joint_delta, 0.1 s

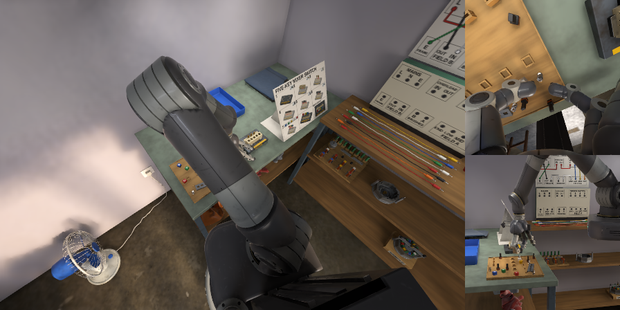R joints -39 43 -45 121 37 43 52, 520 -8 49, -1 -5 -100, -21 -98 5, 18, tips 0 -22 158, 30 125 157, 0 19 160, -30 121 161. Torso joints 770. Camera 20 135 830, 54 -18 -82, -31 -95 0

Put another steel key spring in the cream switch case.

R500500502500502500502501t500500500i500500500m500500500r500504496
